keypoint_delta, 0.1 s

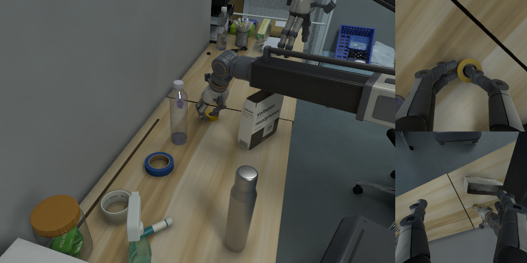R 292 324 867, 0 100 0, -62 0 -78, 126, tips 0 -75 146, 12 74 147, -12 74 147. L 56 607 914, -15 94 31, 93 3 36, 14, tips 0 16 145, 12 -15 147, -12 -14 146. Camera 628, 2 60 80, 100 -3 0

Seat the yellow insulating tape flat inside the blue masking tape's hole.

R500500500500500500500500500 L500500500491500497508501503t500495500i500506500m500504500
